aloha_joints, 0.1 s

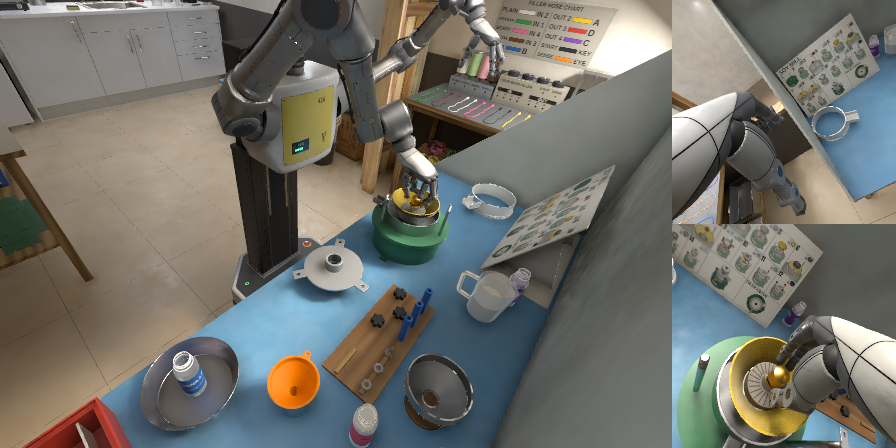R joints 139 28 -127 132 61 -46 140, 510 55 952, 1 1 -100, 100 4 1, 35, tips 14 25 134, 26 76 135, 7 75 135, -11 45 68. L joints -28 93 76 115 102 -98 25, 385 556 1196, 0 0 -100, -100 0 0, 104, tips 9 10 133, 25 -112 135, 7 -113 135, -11 -113 131. Torso joints 612. Base. Camera 812 -668 1464, -48 59 -65, 74 67 7
[-0.482, 1.627, 1.330, 2.013, 1.788, -1.711, 0.433, 1.00, 0.009, 0.010, 0.133, 0.025, -0.112, 0.135, 0.007, -0.113, 0.135, -0.011, -0.113, 0.131, 2.427, 0.487, -2.209, 2.307, 1.061, -0.802, 2.443, 0.34, 0.014, 0.025, 0.134, 0.026, 0.076, 0.135, 0.007, 0.075, 0.135, -0.011, 0.045, 0.068, 0.612, 0.000, 0.000, 0.000]

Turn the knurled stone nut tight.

[-0.482, 1.630, 1.329, 2.014, 1.788, -1.710, 0.435, 1.00, 0.009, 0.010, 0.133, 0.025, -0.112, 0.135, 0.007, -0.113, 0.135, -0.011, -0.113, 0.131, 2.355, 0.589, -2.233, 2.314, 0.831, -0.700, 2.267, 0.33, 0.014, 0.025, 0.134, 0.026, 0.076, 0.135, 0.007, 0.076, 0.135, -0.011, 0.044, 0.070, 0.612, 0.000, 0.000, 0.000]
